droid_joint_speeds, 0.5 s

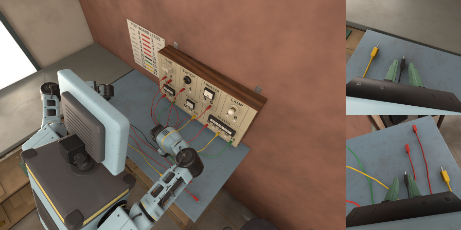R joints 122 6 -119 92 -87 102 -7, 459 -130 45, 0 -65 -76, -100 1 -1, 25. L joints 125 70 -123 98 56 -90 126, 452 591 45, -3 65 -76, 100 5 0, 28. Torso joints 434. Base. Camera 113 -419 1099, 44 40 -81, 68 -74 0

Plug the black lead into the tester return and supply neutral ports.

[-0.09, 0.00, -0.05, 0.00, -0.07, -0.08, 0.06, 0.77, -0.13, -0.03, 0.00, -0.11, -0.01, 0.14, 0.03, 0.75, 0.000, 0.000, 0.000, 0.000]
